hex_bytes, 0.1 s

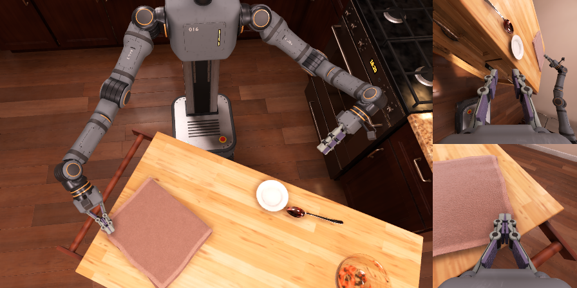R -323 1007 181, 47 61 -64, -81 0 -59, 0. L 419 932 452, -62 57 -54, -63 -77 -9, 30. Camera 1948, 3 90 44, 100 -3 0

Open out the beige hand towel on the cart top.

80C7FB7D38188367E5CD4803802804800800800B75
